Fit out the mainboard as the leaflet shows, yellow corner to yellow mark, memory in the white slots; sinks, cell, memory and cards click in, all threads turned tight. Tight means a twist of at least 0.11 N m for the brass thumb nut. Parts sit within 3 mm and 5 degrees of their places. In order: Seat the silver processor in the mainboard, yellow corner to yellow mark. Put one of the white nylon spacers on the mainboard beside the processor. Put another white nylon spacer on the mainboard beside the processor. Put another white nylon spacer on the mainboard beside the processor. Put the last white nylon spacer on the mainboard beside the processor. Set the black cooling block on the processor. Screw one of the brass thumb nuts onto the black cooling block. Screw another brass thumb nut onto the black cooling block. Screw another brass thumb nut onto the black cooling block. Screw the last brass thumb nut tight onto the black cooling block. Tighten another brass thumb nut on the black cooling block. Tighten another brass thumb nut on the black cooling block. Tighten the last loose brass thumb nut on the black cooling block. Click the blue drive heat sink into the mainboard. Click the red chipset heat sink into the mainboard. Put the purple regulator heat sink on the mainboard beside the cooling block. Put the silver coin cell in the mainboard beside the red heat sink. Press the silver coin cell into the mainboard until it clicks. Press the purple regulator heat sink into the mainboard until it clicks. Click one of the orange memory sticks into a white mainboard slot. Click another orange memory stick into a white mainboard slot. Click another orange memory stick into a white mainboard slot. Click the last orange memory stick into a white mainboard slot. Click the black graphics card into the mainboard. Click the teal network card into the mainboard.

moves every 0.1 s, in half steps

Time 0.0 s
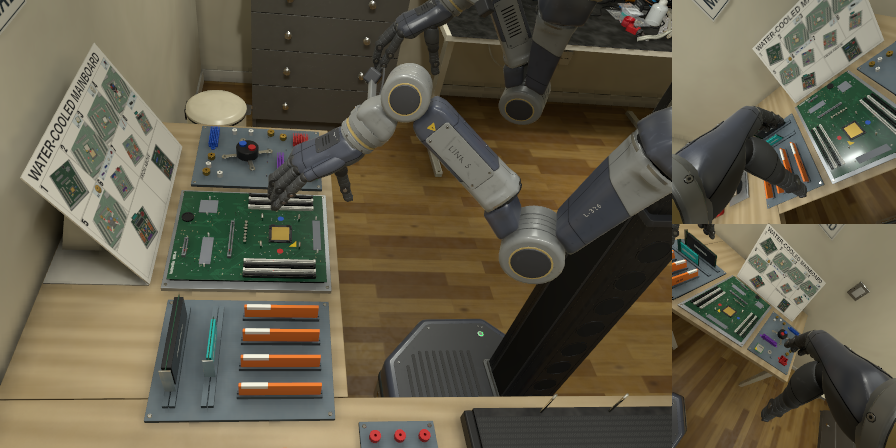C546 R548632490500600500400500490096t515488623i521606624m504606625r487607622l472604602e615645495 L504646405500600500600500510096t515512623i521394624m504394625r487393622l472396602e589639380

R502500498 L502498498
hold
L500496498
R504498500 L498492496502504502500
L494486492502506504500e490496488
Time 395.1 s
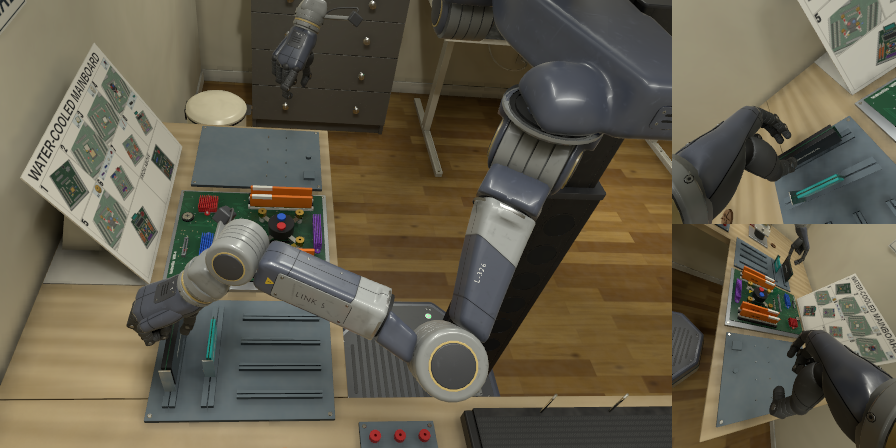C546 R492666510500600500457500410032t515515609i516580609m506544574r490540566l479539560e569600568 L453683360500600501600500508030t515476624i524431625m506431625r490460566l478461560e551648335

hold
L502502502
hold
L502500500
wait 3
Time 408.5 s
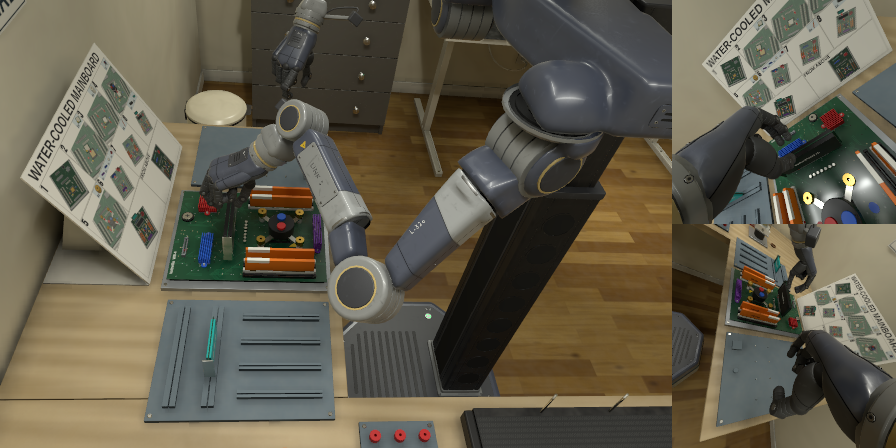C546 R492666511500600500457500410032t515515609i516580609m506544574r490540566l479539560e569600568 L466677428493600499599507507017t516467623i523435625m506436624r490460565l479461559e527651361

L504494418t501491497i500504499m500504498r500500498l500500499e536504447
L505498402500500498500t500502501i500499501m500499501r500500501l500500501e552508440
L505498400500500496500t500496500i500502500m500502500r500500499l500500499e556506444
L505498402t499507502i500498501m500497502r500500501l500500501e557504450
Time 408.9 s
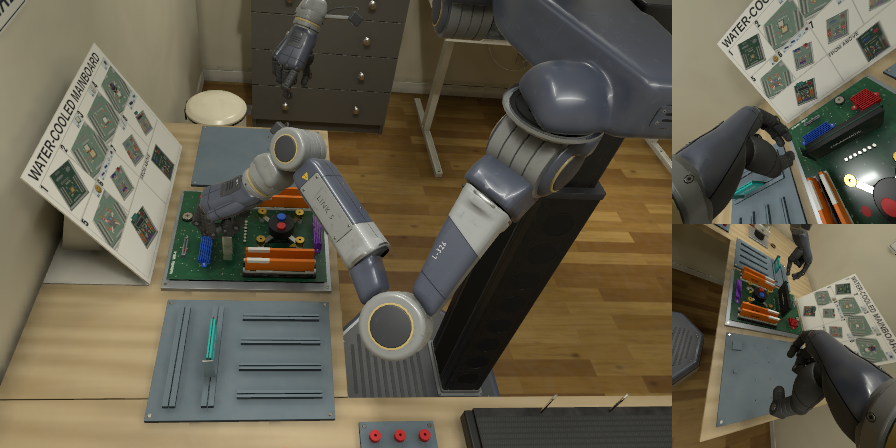C546 R492666510500600500457500410032t515515609i516580609m506544574r490540566l479539560e569600568 L466677407495600499600505507013t516465623i523436625m506437624r490460565l479461558e537652349

L505498402500500496500r500500501e557502452
L505500402e557500456
L505500402500500498500e555498460
L505500402502500496500e553494464
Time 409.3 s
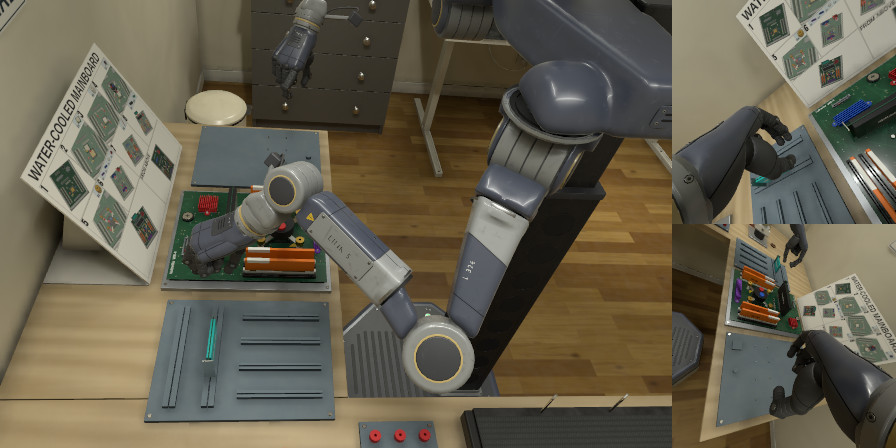C546 R492666510500600500457500410032t515515609i516580609m506544574r490540566l479539560e569600568 L467677385497600500600503507022t515471624i523435626m506435626r490460566l478461559e550652339

L505498402e549492469
L505498404500500498500e545490473
L505504410500500496500e537490479
L504514436e528498489
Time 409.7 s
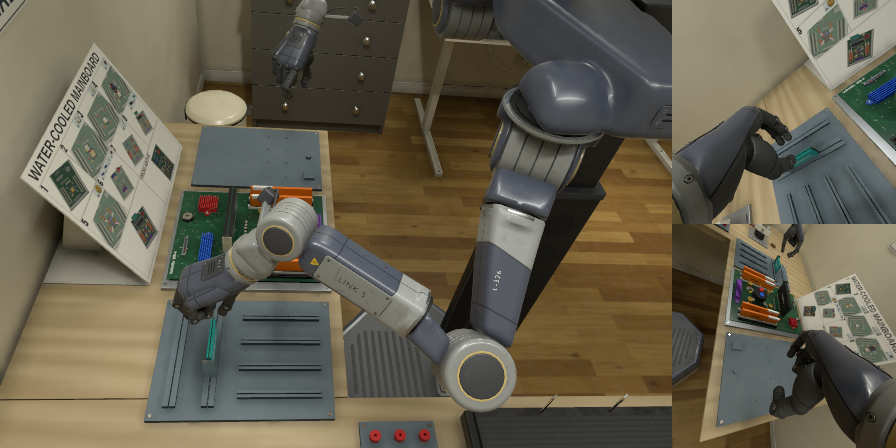C546 R492666510500600500457500410032t515515609i516580609m506544574r490540566l479539560e569600568 L468678365500600500600500507022t515471624i523435626m506435626r490460566l478461559e560651333

L503526468e520506499
L502536490
L502538496
L502530500
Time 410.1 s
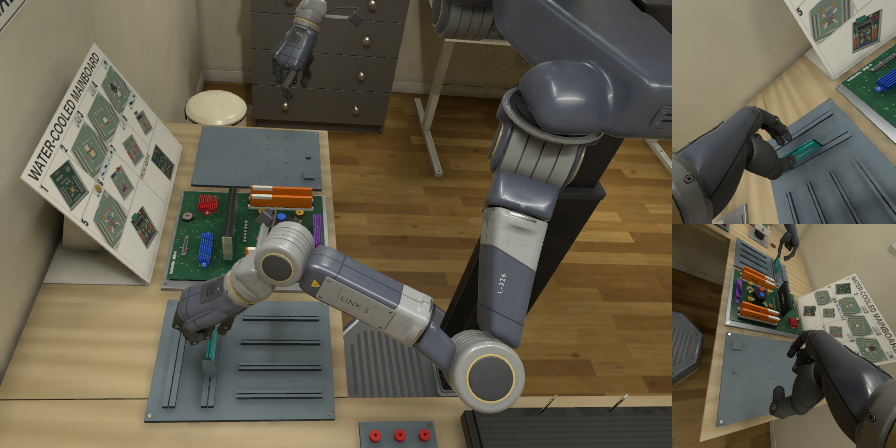C546 R492666510500600500457500410032t515515609i516580609m506544574r490540566l479539560e568600568 L468685363500600500600500507022t515471624i523435626m506435626r490460566l478461559e564653334

L502520500
L502512500
hold
hold
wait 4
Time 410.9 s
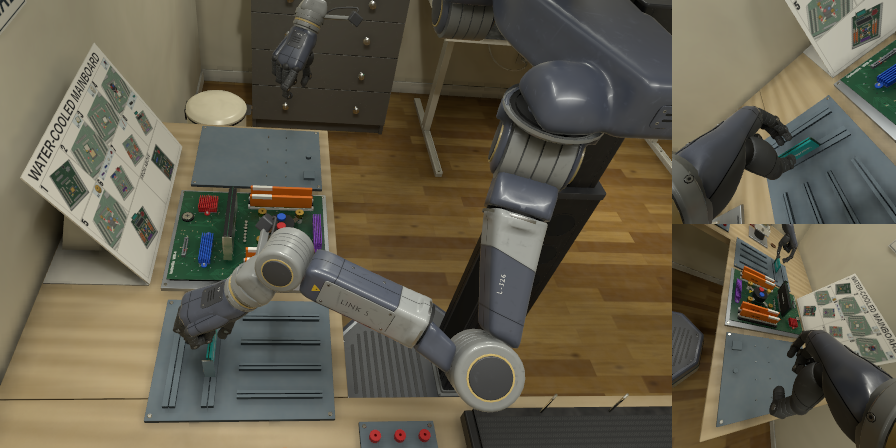C546 R492666510500600500457500410032t515515609i516580609m506544574r490540566l479539560e568600568 L468688363500600500600500507022t515471624i523435626m506435626r490460566l478461559e565654336

L502514500
L500530498
L500536498500498500500
L500534496
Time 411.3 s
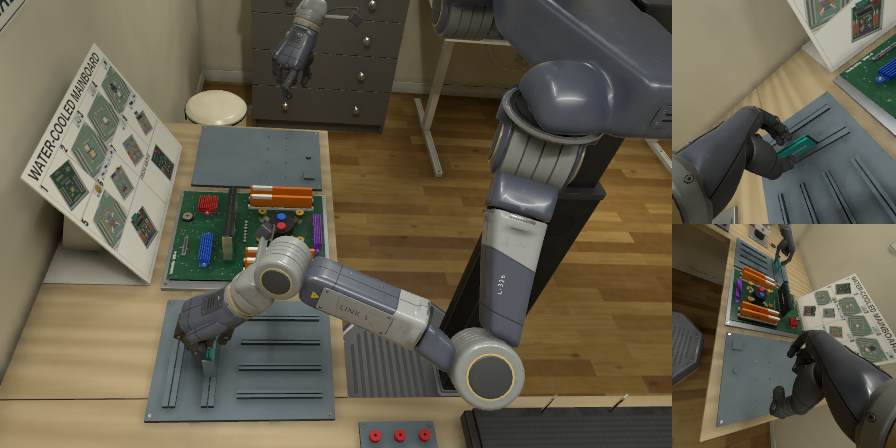C546 R492666510500600500457500410032t515515609i516580609m506544574r490540566l479539560e568600568 L468693362500600500600500508022t515471624i523435626m506435626r490460566l478461559e566656337

L502528498e506506504
L502522500
L502512500
hold
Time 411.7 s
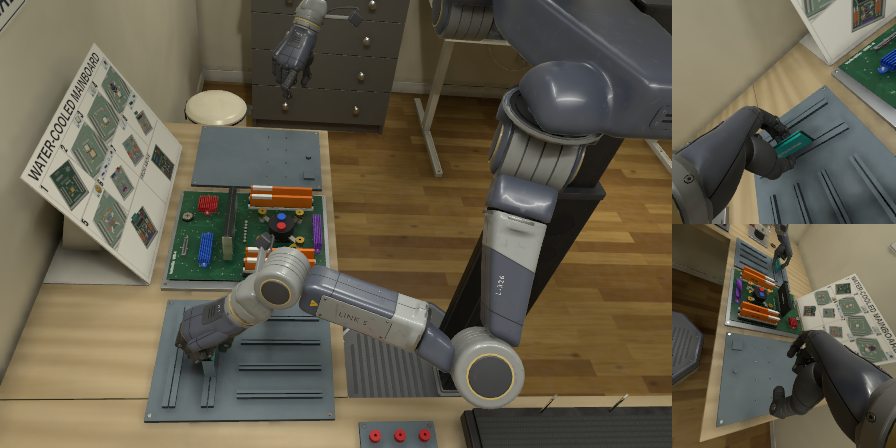C546 R492666510500600500457500410032t515515609i516580609m506544574r490540566l479539560e568600568 L468698362500600500600500508022t515471624i523435626m506435626r490460566l478461559e567657338

hold
hold
Lt500495500i500506500m500506500
hold
Lt500495500i500506499m500506499
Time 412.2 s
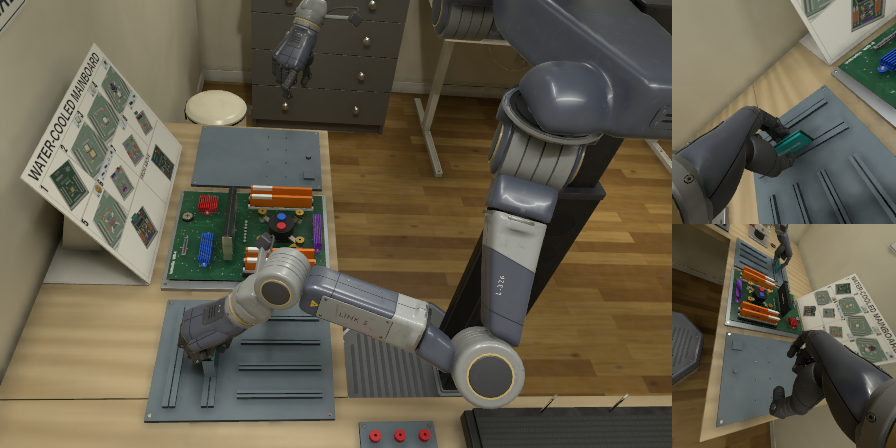C546 R492666510500600500457500410032t515515609i516580609m506544574r490540566l479539560e568600568 L468698362500600500600500508012t515467624i523440626m506440626r490460566l478461559e567658338

Lt500496500i500506499m500506499
Lt500496500i500505500m500505500
Lt500496500m500505500
Lt500499500i500501500m500501500
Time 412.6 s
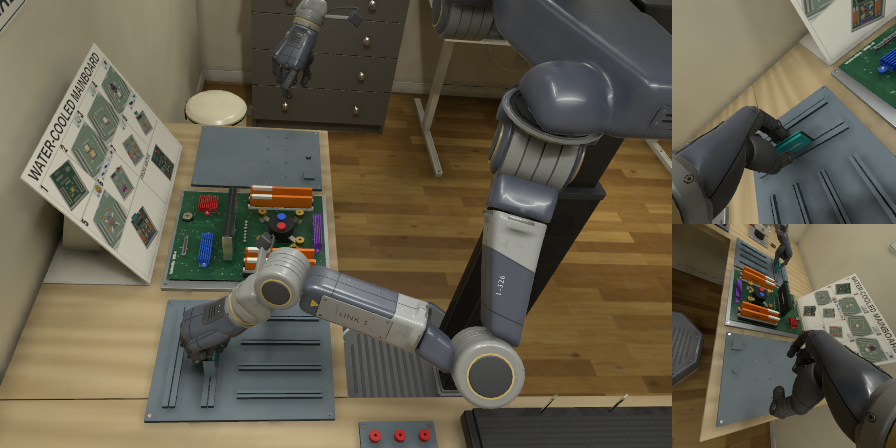C546 R492666510500600500457500410032t515515609i516580609m506544574r490540566l479539560e568600568 L468698362500600500600500508006t515465625i524444626m507444626r490460566l478461559e567658338

Lt501492497i499503498m499503498r500500499l501500499
Lt502484494i499506497m499507496r500500497l501500497
Lt502479491i498509496m499510495
Lt502480492r500500497l501500497
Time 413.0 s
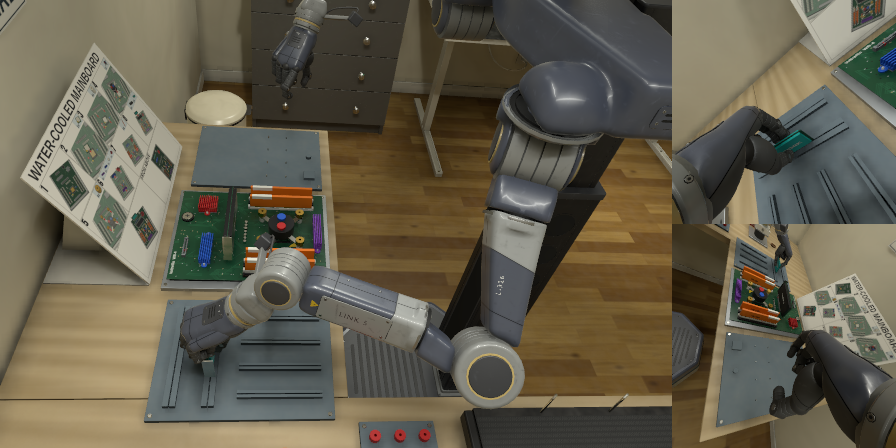C546 R492666510500600500457500410032t515515609i516580609m506544574r490540566l479539560e568600568 L468698362500600500600500508003t515462624i523445625m506445625r490460563l479461557e567658338

Li498510497r500500497
Lr500500497l501499498
Li498510496r500500497l500500498
hold
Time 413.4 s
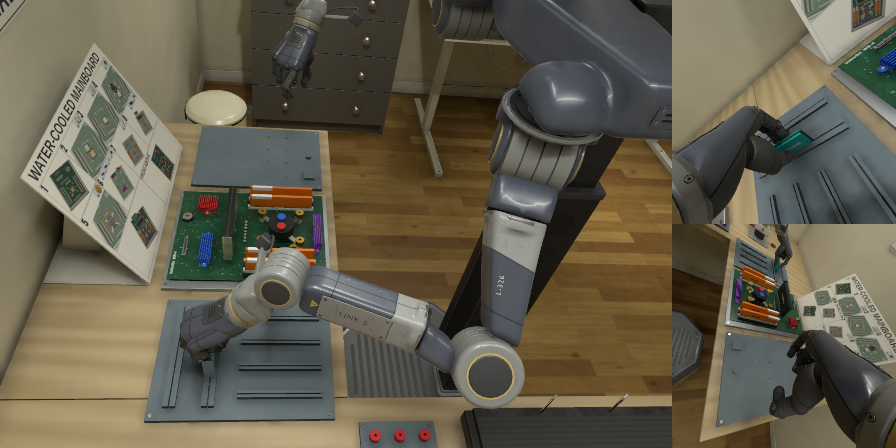C546 R492666510500600500457500410032t515515609i516580609m506544574r490540566l479539560e568600568 L468698362500600500600500508003t515463624i523445625m506445625r490460560l479461554e567658338

L502496500t504468484i497516492m499516491r500499498l500499498
L502488500t508453468i495525486m498524484
L502476500t509451464i494526485m497526482r500499498
L502460500t509450463i493527485m496526482l500499499
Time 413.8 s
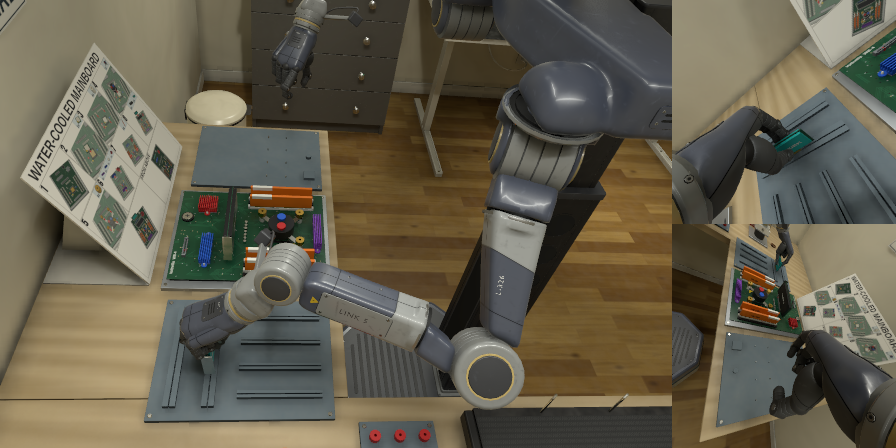C546 R492666510500600500457500410032t515515609i516580609m506544574r490540566l479539560e569600568 L468694362500600500600500508001t515461623i523445625m507445625r490459558l479459552e567657338

L498456508m497527482r499499498
L493460522500500502500t509451464i494528484l500499499
L483472547r500499499e462490501
L472488573500500502500e444494512
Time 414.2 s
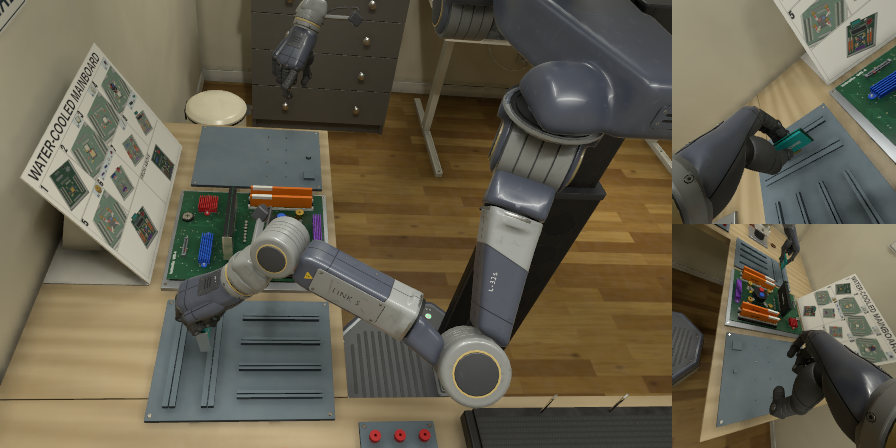C546 R492666510500600500457500410032t515515609i516580609m506544574r490540566l479539560e568600568 L465687370499600500600501508001t515461623i524445625m506445625r490458556l478458551e561655337

L467496587500500504500r500498499e437498524
L465498591e433500530
L467500591498500504500e431496534
L467500591e433494538
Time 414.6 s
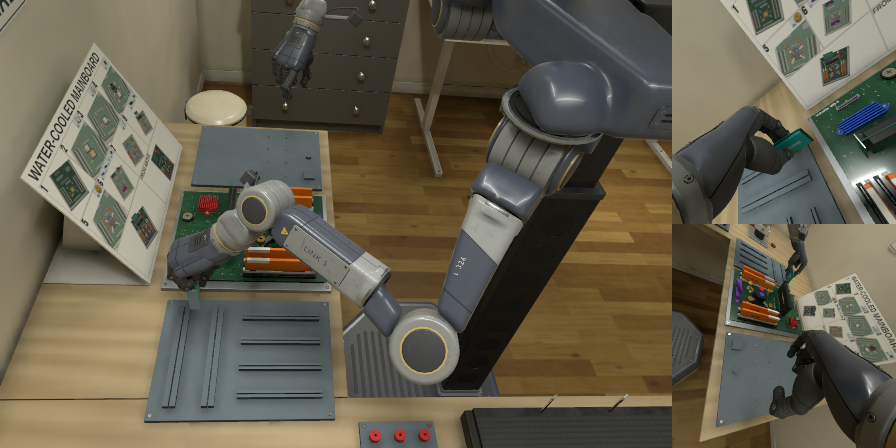C546 R492666510500600500457500410032t515515609i516580609m506544574r490540566l479539560e568600568 L456687390497600499600503508001t515461623i524445625m506445625r490457556l478458551e547654343

L467498591500500504500e433490544
L467498593500500504500e435488548
L467498591500500504500e436486552
L467498591500500504500e440482556
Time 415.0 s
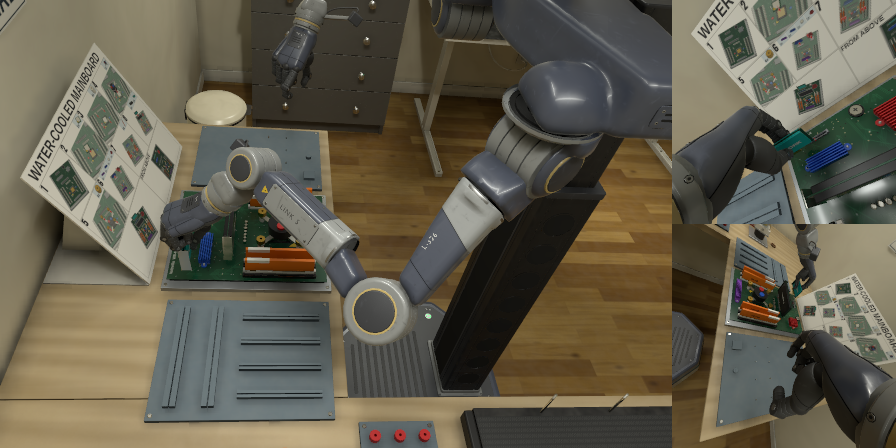C546 R492666510500600500457500410032t515515609i516580609m506544574r490540566l479539560e569600568 L448687411495600499600505508001t515461623i524445625m506445625r490457556l478458551e532651354

L472504577502500504500e454486551
L482512553e473494537
L491518526500500502500e489500520
L498516508
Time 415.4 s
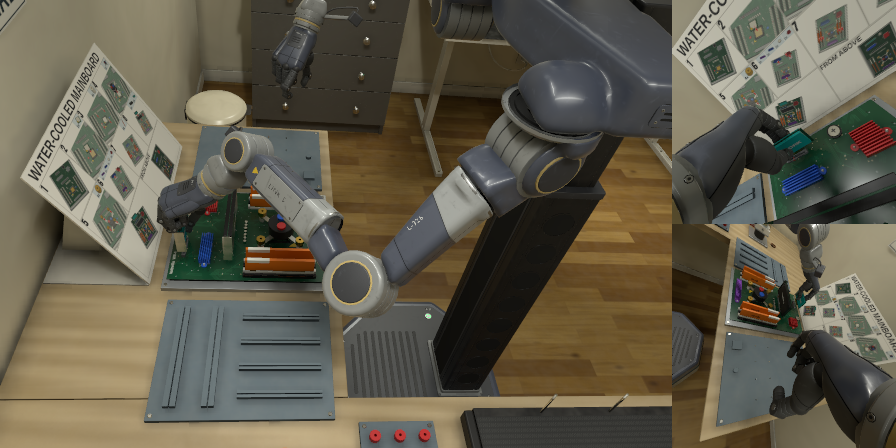C546 R492666511500600500457500410032t515515609i516580609m506544574r490540566l479539560e569600568 L444690421494600499599507508001t515461623i524445625m506445625r490457556l478458551e525649362

L502512498
hold
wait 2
Lt508452465m497527481
hold
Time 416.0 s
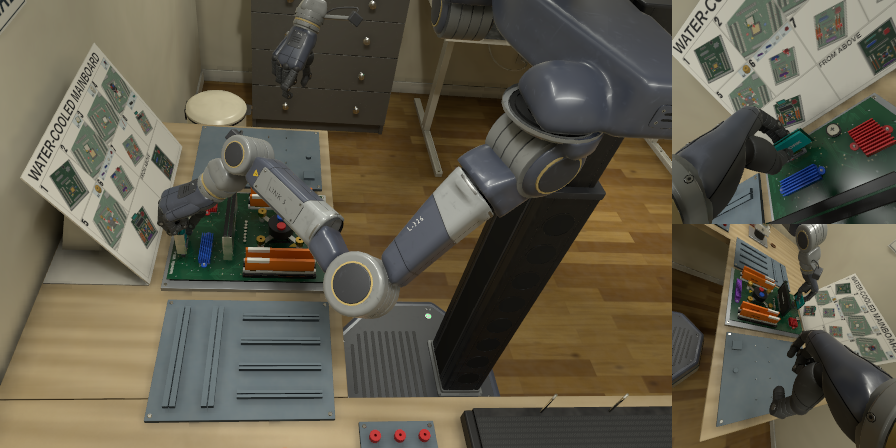C546 R492666511500600500457500410032t515515609i516580609m506544574r490540566l479539560e569600568 L444692421493600499599507508001t515461623i524445625m507445625r490457556l478458551e525650363

hold
hold
L502502496502502504500
L502504496504502506500
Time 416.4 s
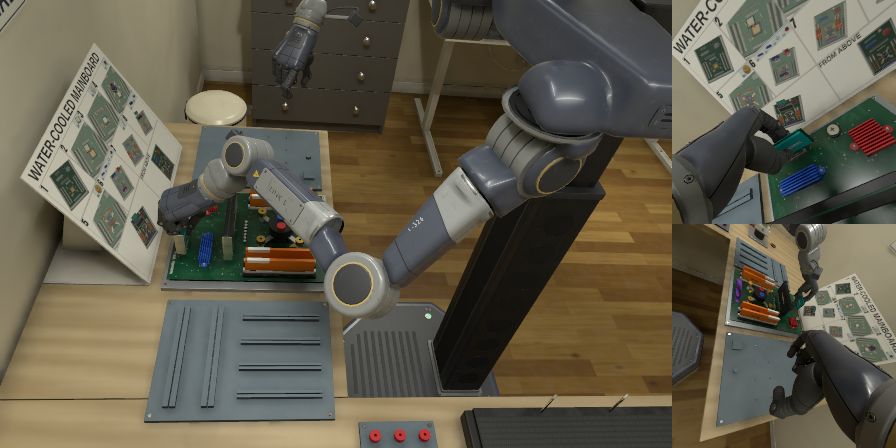C546 R492666511500600500457500410032t515515609i516580609m506544574r490540566l479539560e569600568 L444692421492600500599508507001t515461623i524445625m507445625r490457556l478458551e526650362

L504504496504502506500
L502502498
L502502498
L502504498
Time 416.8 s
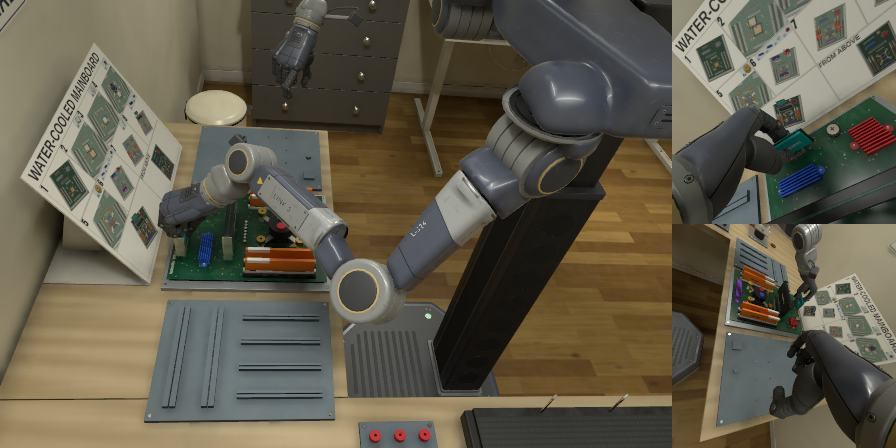C546 R492666511500600500457500410032t515515609i516580609m506544574r490540566l479539560e569600568 L444693421490599502599510507001t515461623i524445625m507445625r490457556l478458551e528652361

L502506498
L502506498
hold
hold
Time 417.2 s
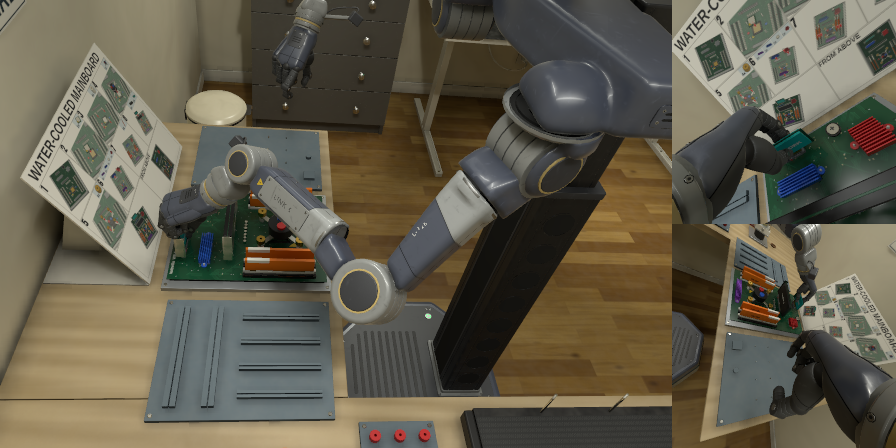C546 R492666511500600500457500410032t515515609i516580609m506544574r490540566l479539560e569600568 L444693421489599502599510507001t515461623i524445625m507445625r490457556l478458551e528652362

hold
L504510498
L504516498
L504522498502500500500
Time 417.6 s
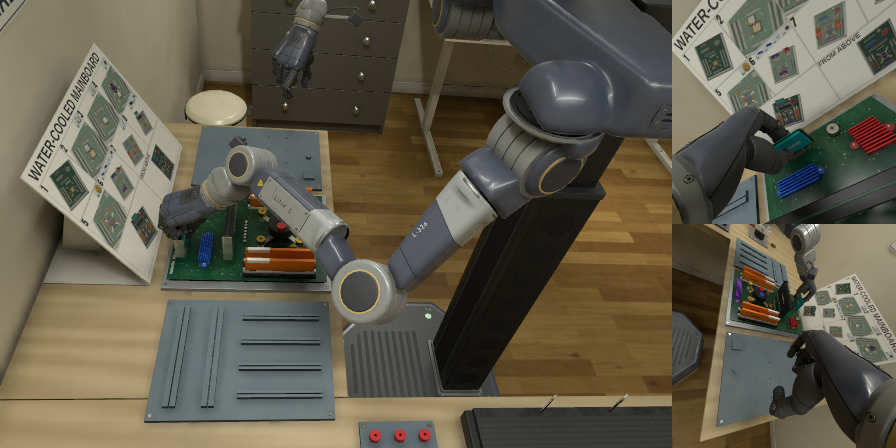C546 R492666511500600500457500410032t515515609i516580609m506544574r490540566l479539560e568600568 L444694421489599502599511507001t515461623i524445625m507445625r490457556l478458551e528652362

L504528498502500502500t509452466i493529483
L506532498t510451463i494527484m497527482
L506536498
L504536498
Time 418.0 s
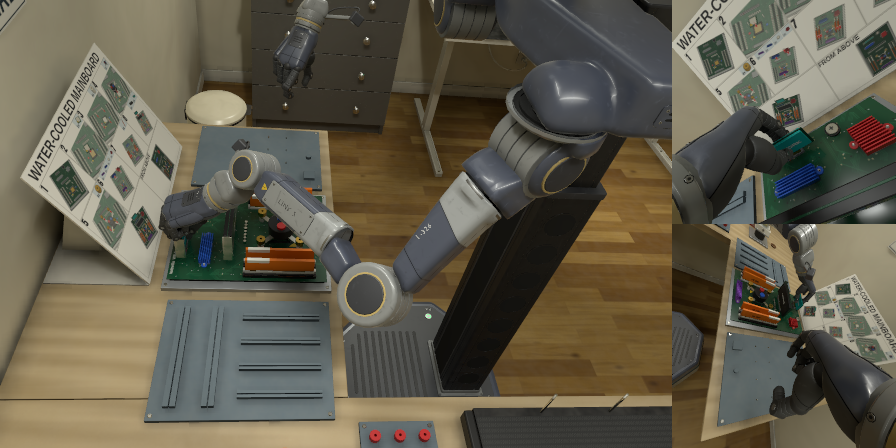C546 R492666511500600500457500410032t515515609i516580609m506544574r490540566l479539560e568600568 L444694421486599503599513506001t515461623i523445625m506445625r490457556l478458551e530653361

L504534496500498496500
hold
hold
hold
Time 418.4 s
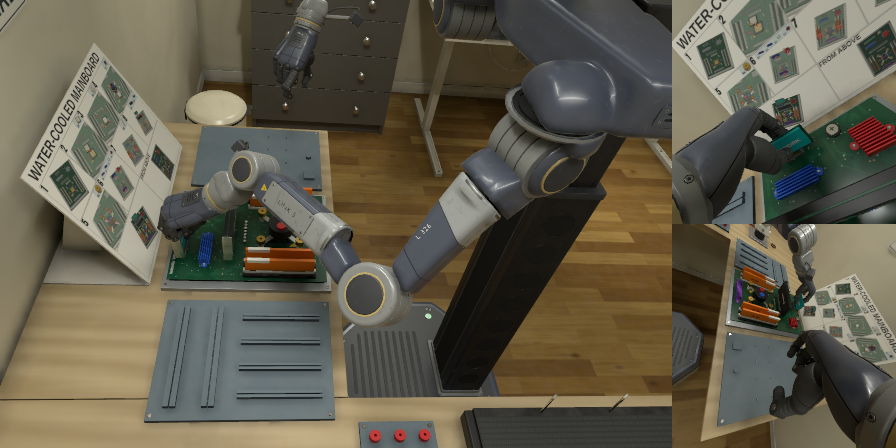C546 R492666511500600500457500410032t515515609i516580609m506544574r490540566l479539560e568600568 L444695421486599503599514507000t515459622i524443626m506443625r490457556l478458551e530654362

Lt509454465
hold
L510532498500500498500
L510532498502500502500
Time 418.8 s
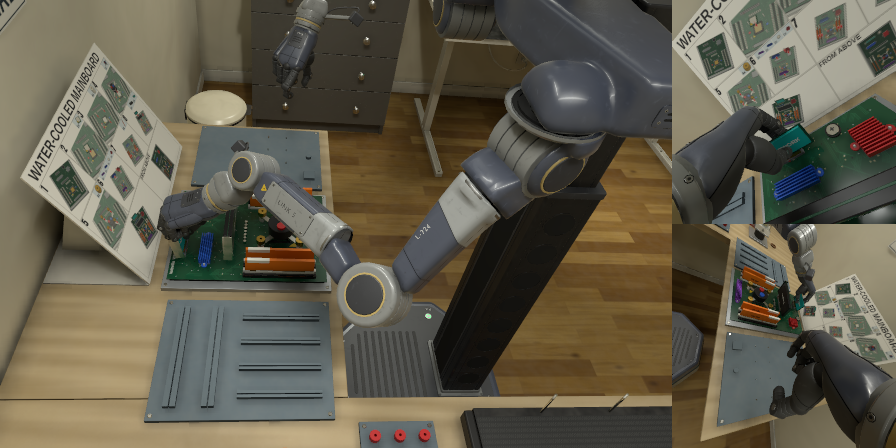C546 R492666511500600500457500410032t515515609i516580609m506544574r490540566l479539560e568600568 L444695421485599503599515507000t515458622i524443626m507443626r490457556l478458551e530654361

L510534498502498504500
L510534498502498504500
L510536496502500504500
L508530498502500502500
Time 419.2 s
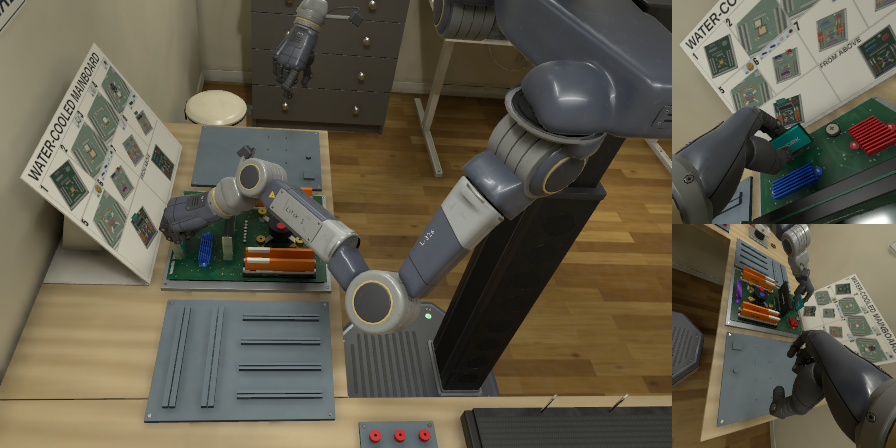C546 R492666511500600500457500410032t515515609i516580609m506544574r490540566l479539560e568600568 L444696421479598505598521507000t515458621i524442626m507443626r490457556l478458551e534657361

L508530498502498500500
L506530498
L506530498500500496500
hold
hold
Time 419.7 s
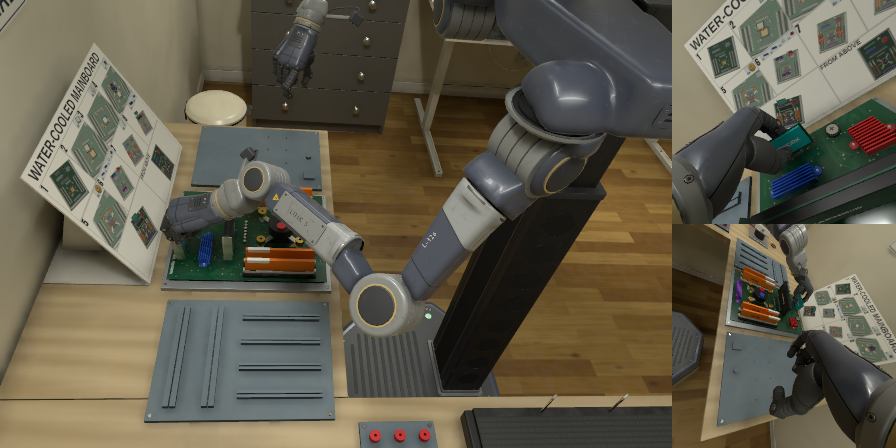C546 R492666511500600500457500410032t515515609i516580609m506544574r490540566l479539560e568600568 L444696421477597506597522507000t515458621i524442626m507443626r490457556l478458551e535657361

L506522498500500504500e510506498
L510516498500500512500
L510508500500500516500
L508502500498500516500
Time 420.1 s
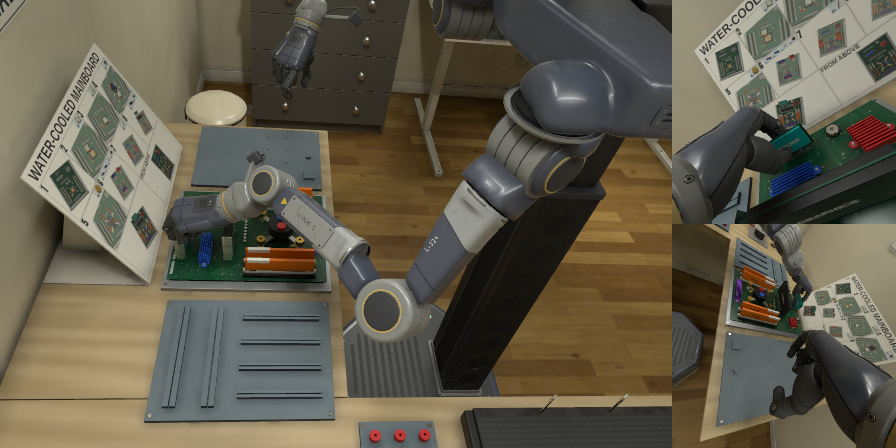C546 R492666511500600500457500410032t515515609i516580609m506544574r490540566l479539560e568600568 L445696421469595506595530507000t515458622i524443626m506443626r490457556l478458551e538660360

L506500500500500510500
L504498500
hold
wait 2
Lt504473487i497516494m499516492
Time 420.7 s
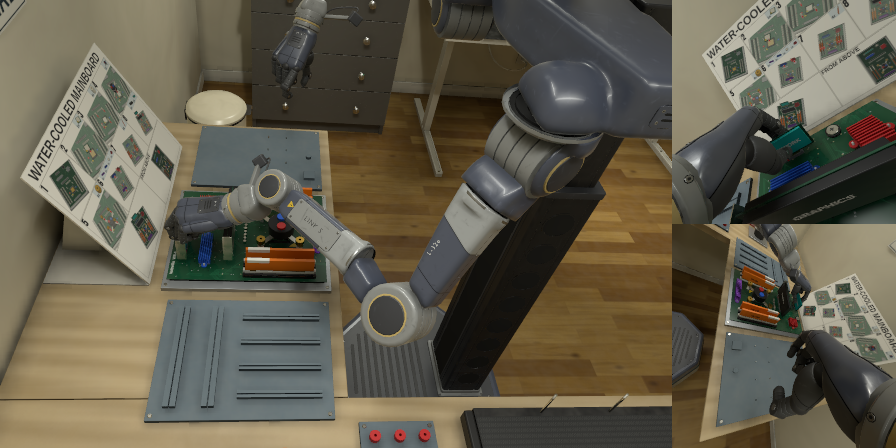C546 R492666511500600500457500410032t515515609i516580609m506544574r490540566l479539560e569600568 L445695421465594505594534507000t515458622i524443626m506443626r490457556l478458551e540661360

Lt500501500i500501500m500501500
Lt500501500i500499500m499499500
L502498500t500501499i500497499m499498499
Lt500502499i500496499m499497499
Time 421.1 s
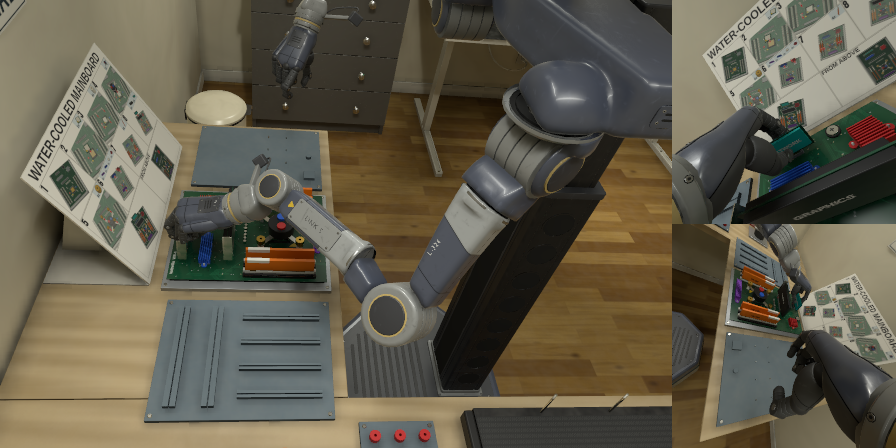C546 R492666510500600500457500410032t515515609i516580609m506544574r490540566l479539560e569600568 L445695421465594506594534507006t515462622i524441626m507441626r490457556l478458551e540661360

Lt500505500i500495499m499495499r500501502l500501501
Lt500507502i500497500r500504504l500500503
Lt500505502i500499500m500498500r500501505l500501503
Lr500501503l501502505
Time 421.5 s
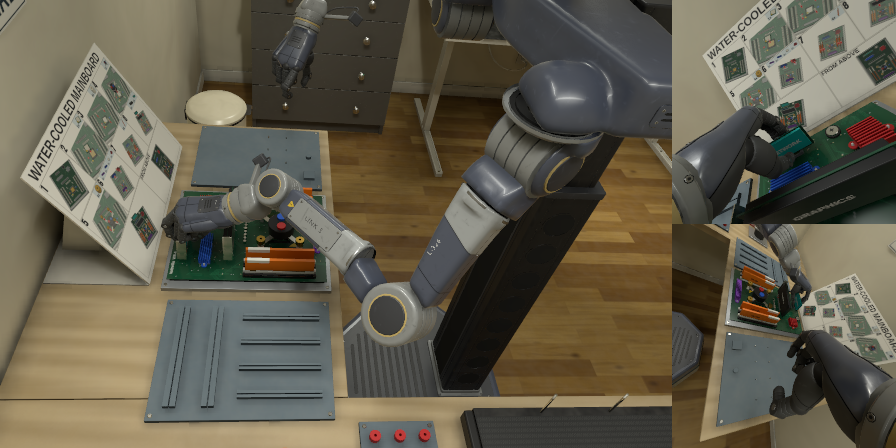C546 R492666511500600500457500410032t515515609i516580609m506544574r490540566l479539560e569600568 L445695421465594506594535507017t515468624i524436625m506436625r490459560l478459554e540661360

Lt500501501i500501500m500501500r500499504l501502504
L502498498l500500503
L502494498r500500503l500500502
L502488498l500500502
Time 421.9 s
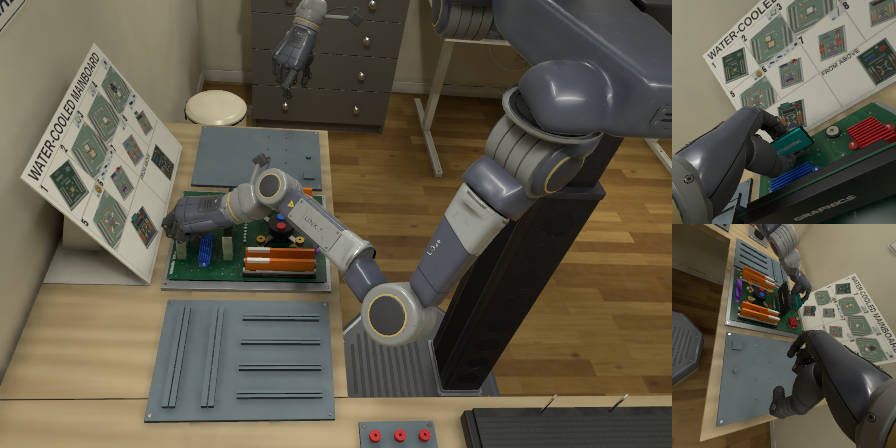C546 R492666511500600500457500410032t515515609i516580609m506544574r490540566l479539560e569600568 L445695421465594506594534507017t515469624i524437625m506437625r490459564l478460558e540661360

L502482498r500500502
L502474498r500501501
L502464498r500501501
L502460498e482486493
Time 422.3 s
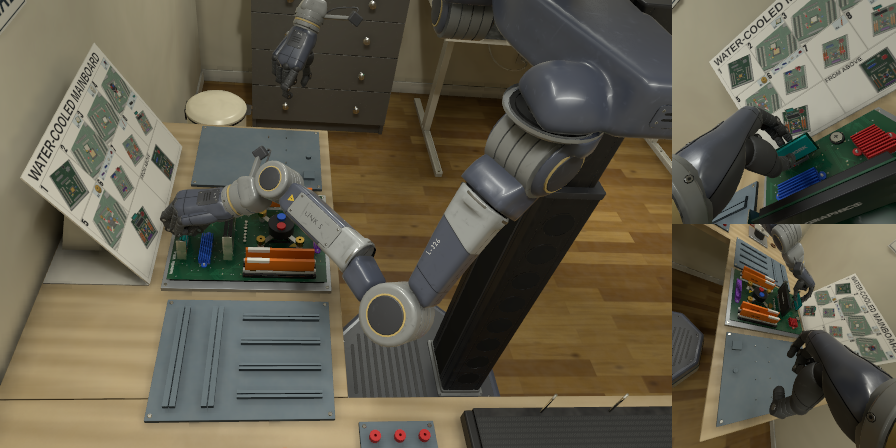C546 R492666511500600500457500410032t515515609i516580609m506544574r490540566l479539560e569600568 L445689421465594506594535507017t515469624i524437625m506437625r490460566l478461559e539660359

L502458500e482484493
L502468498
hold
hold
